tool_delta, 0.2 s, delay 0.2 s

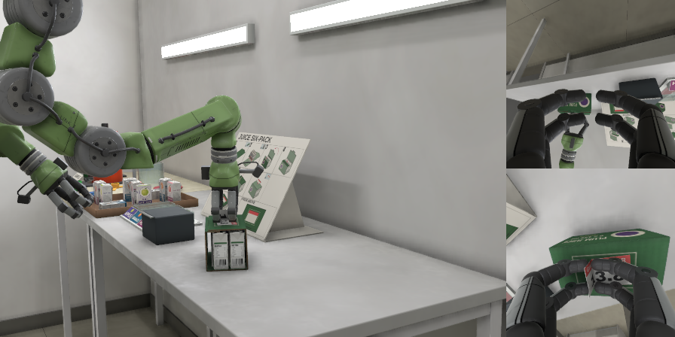R -71 293 1328, -1 98 17, -4 17 -98, 2, tips 18 -9 129, 18 9 130, -18 12 130, -18 -6 129. L -399 263 1333, 69 72 10, -15 0 99, 12, tips 18 14 131, 18 -14 130, -18 -15 130, -18 15 130. Base. Camera 387, 0 13 99, 100 2 0

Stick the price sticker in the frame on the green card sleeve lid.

R501501503500500500505t500497501i500503501m500501500r500497501 L499500501500500500501t500501500i500500500m500500500r500499500 B500500500
